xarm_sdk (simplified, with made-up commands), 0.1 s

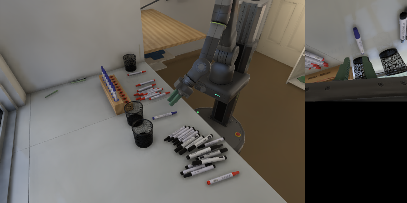R 546 -15 898, 58 -31 -75, 58 81 11, 28. Base. Camera 1084 435 1503, -51 -56 -65, -71 70 -4
arm.set_servo_cartesian([545.8, -14.8, 897.6, 171.6, 40.5, 138.8])
arm.set_gripper_position(220)
base.move(0.0, 0.0, 0.0)

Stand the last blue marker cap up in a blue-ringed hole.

arm.set_servo_cartesian([545.4, 0.2, 888.7, 177.3, 41.9, 148.1])
base.move(-0.1, 0.0, 0.0)
